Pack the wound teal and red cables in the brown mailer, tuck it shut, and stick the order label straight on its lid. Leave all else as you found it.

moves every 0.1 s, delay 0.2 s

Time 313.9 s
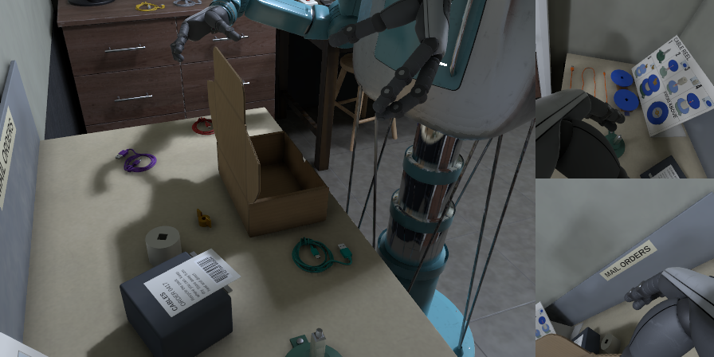C534 R470579486529516406405519474096t515488623i521606624m504606625e549587547 L528553385417555488463463585096t515512623i521394624m504394625e586515351

hold
Lm500502500
Li498500500m500519499
Li496500500m500544485
Li495500500m501556462
Lm502543456
Li498500500m502520467
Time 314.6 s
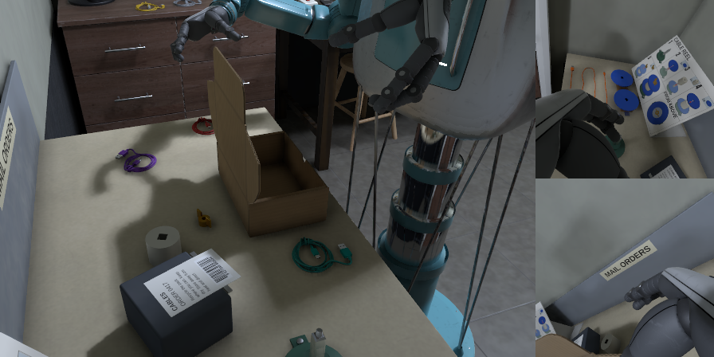C534 R470579486529516406405519474096t515488623i521606624m504606625e549587547 L528553385417555488463463585087t515512623i519395624m504426618e586515351

Lm501505486
Lm501502493
Lm500500495
Rm500498500
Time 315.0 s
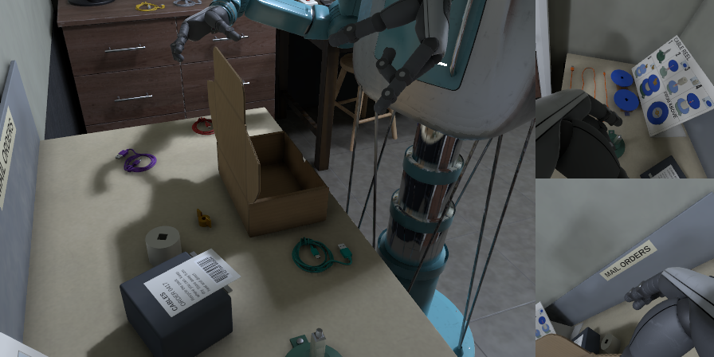C534 R470579486529516406405519474096t515488623i521606624m504606625e549587547 L528553385417555488463463585072t515512623i516395624m506457579e586515351

Ri498500500m500481499
Ri496500500m500456485
Ri495500500m501444462
Rm502457456
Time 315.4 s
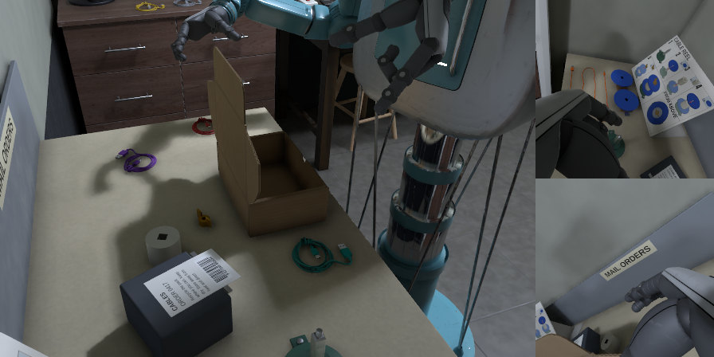C534 R470579486529516406405519474096t515488623i520606624m504595625e549587547 L528553385417555488463463585072t515512623i516395624m506457574e586515351

Ri498500500m502480467
Rm501495486
Rm501498493
Rm500500495
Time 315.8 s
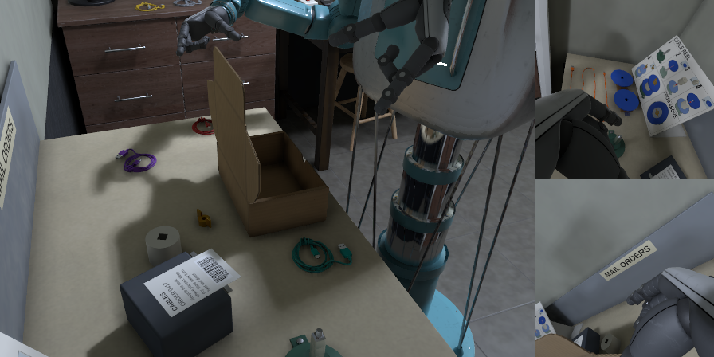C534 R470579486529516406405519474071t515488623i516604624m506544580e549587547 L528553385417555488463463585072t515512623i516395624m506457574e586515351

B496498500
B484492501
B470484502
B460478502
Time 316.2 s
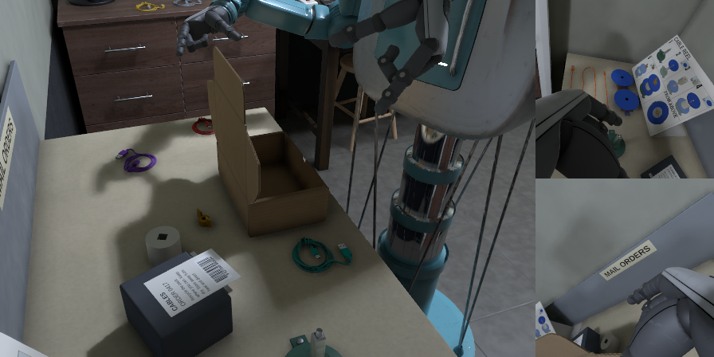C534 R471579486529516406405519474072t515488623i516605624m506544574e549587548 L528553386418555488463463585072t515512623i516395624m506457574e587515351

B457476502
B460479502
B470484502
B484492501
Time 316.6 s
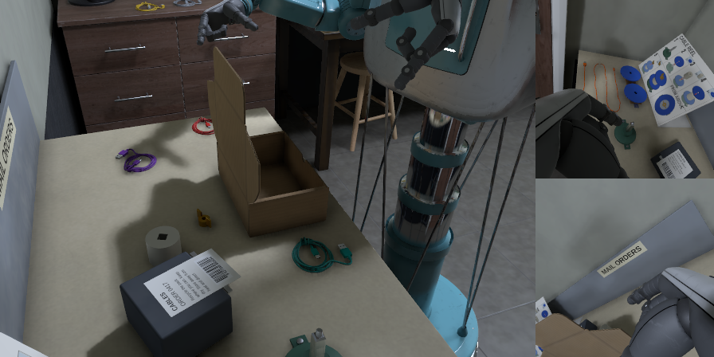C534 R480579504529516406405519474072t515488623i516605624m506544574e557587563 L538552404417555487462463585072t515512623i516395624m506457574e595515367

hold
hold
hold
hold
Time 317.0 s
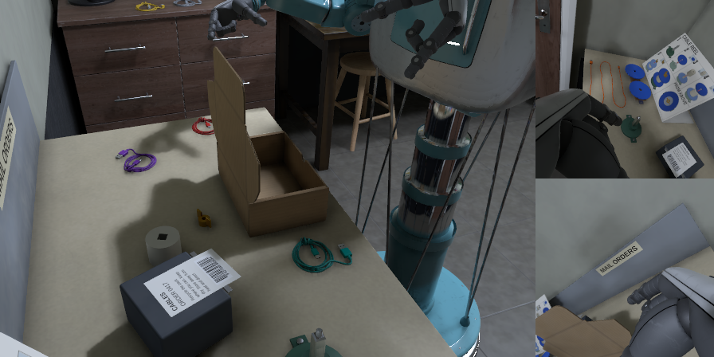C534 R483579510530516406405519473072t515488623i516605624m506544574e562587572 L542553409418555487462463585072t515512623i516395624m506457574e600515375

hold
hold
hold
hold
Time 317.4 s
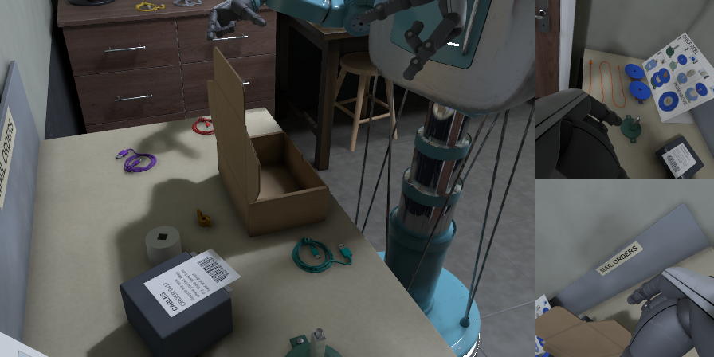C534 R483579509530516406405519473072t515488623i516605624m506544574e561587571 L541553409418555487462463585072t515512623i516395624m506457574e600515375

hold
hold
L500502500501500500500
L501505502503499499500
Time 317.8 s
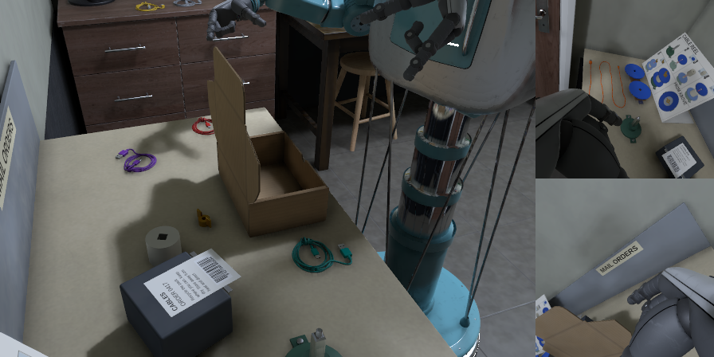C534 R483579509530516406405519473072t515488623i516605624m506544574e561587571 L541553409418555487462463585072t515512623i516395624m506457574e600515375

L502509504506499497500
L503513506509499495500
L504517508512498494500
L505520512516496493500
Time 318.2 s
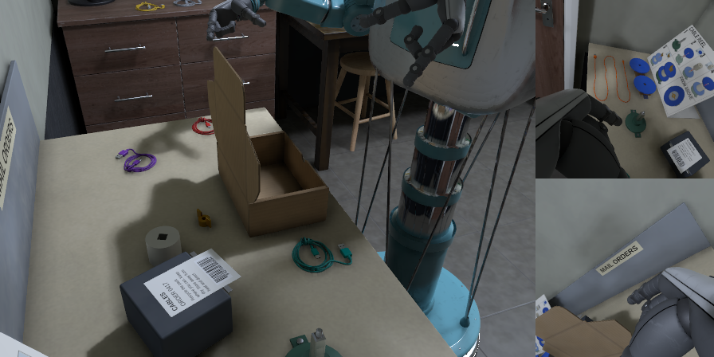C534 R483579509530516406405519473072t515488623i516605624m506544574e561587571 L542556410419558490460459582072t515512623i516395624m506457574e600516375

L507523516519495492500
L510524519522495491500e506513499
L512524523526493490500e509513497
L513523527529491489500
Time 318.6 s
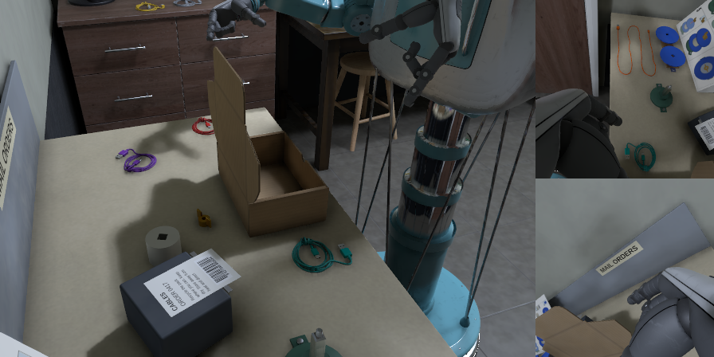C534 R483579509530516406405519473072t515488623i516605624m506544574e561587571 L545565416426568500451446568072t515512623i516395624m506457574e601521375

L515520532532489487500
L515515536534487486500
L515507540537485485500
L514499541540483484500
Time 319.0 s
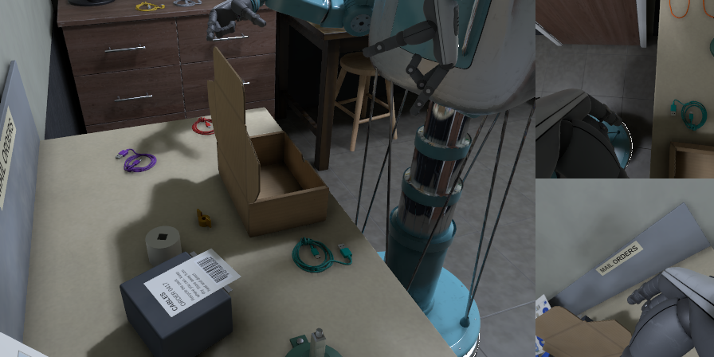C534 R483579509530516406405519473072t515488623i516605624m506544574e561587571 L551574429437575522433434532072t515512623i516395624m506457574e605528374

L510490541542480482500
L505480538543478481500
L499469532545476479500
L493460523546473478500
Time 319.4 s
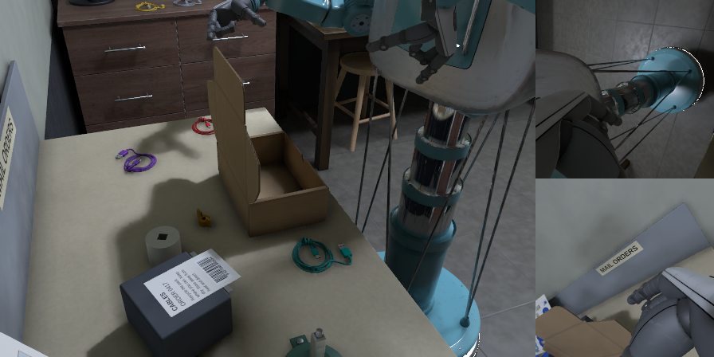C534 R483579509530516406405519473072t515488623i516605624m506544574e561587571 L556573445445570545418446483072t515512623i516395624m506457574e611537374

L485454512547472476500e523524505
L474451505546471479500
L462453500544470483500
L455457493541469485500
